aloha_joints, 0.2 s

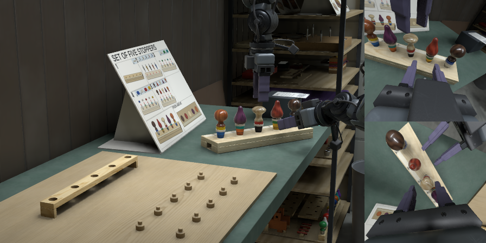R joints 79 25 -103 97 -74 -11 144, 442 -105 137, 0 1 -100, -29 96 0, 49. L joints 25 24 -102 94 43 -22 33, 362 -91 63, 69 -62 -36, -67 -74 0, 43. Torso joints 687. Base. Camera 370 1478 439, 18 -96 -23, -98 -18 -1
[0.440, 0.412, -1.774, 1.646, 0.747, -0.379, 0.578, 0.46, 1.387, 0.442, -1.793, 1.688, -1.284, -0.200, 2.516, 0.52, 0.687, 0.000, 0.000, 0.000]

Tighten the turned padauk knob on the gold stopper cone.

[0.432, 0.387, -1.797, 1.636, 0.780, -0.387, 0.562, 0.46, 1.437, 0.436, -1.858, 1.707, -1.243, -0.161, 2.131, 0.47, 0.688, 0.000, 0.000, 0.000]
